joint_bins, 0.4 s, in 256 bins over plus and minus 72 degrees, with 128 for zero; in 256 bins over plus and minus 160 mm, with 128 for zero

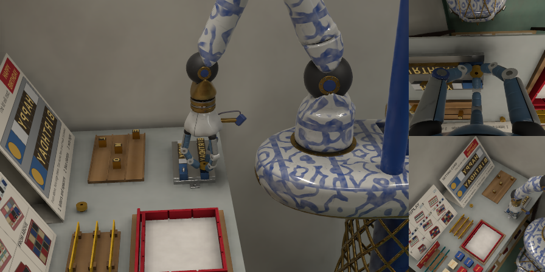R joints 10 16 9 140 -6 25 -53, 352 -10 49, 0 0 -100, 53 85 0, 20, tips 0 -19 147, 15 8 146, -16 8 146. Torso joints 527. Base. Camera 454 1406 851, -6 -89 -46, -100 8 -2

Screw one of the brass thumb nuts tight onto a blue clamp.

110 128 109 128 139 128 197 9 128 128 128 128 128 128 128 128 128 128 128 128 128
